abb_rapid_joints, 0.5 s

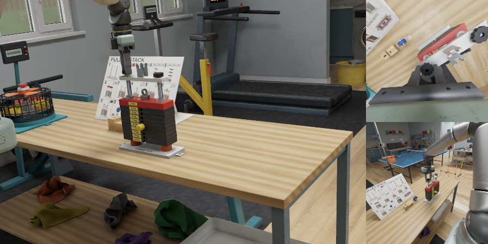R joints 68 35 55 102 -32 61 -153, 486 -236 1062, 0 0 -100, -48 -88 0, 33. Torso joints 584. Base. Camera -536 -1310 1294, 74 61 -28, 61 -78 -9
MoveAbsJ [68.0,34.9,54.6,101.6,-32.2,60.6,-152.8], vmax, fine, tool0;
g_MoveTo 32.8;
Set_torso [583.6];
Set_base [0.0,0.0,0.0];

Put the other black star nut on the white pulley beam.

MoveAbsJ [58.1,29.1,39.4,101.9,-21.7,56.5,-99.9], vmax, fine, tool0;
g_MoveTo 0.0;
Set_base [0.0,-0.3,0.0];
